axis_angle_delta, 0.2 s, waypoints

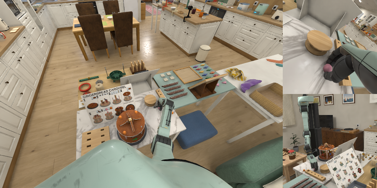R 579 432 21, 0 0 -100, 60 80 0, 32, tips 19 30 149, 31 81 150, 8 81 150, -14 48 79. Base. Head 54 50. Camera 76 62 939, 38 52 -77, 81 -59 0

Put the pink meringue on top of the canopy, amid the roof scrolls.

position: -0.4 0.1 1.4; gripper: 1.6; thumb: 0.1 0.6 -0.1; index: 0.0 0.1 0.0; middle: 0.0 -0.3 -0.1; ring: 0.0 0.1 -0.1
base: 0.0 0.0 0.0
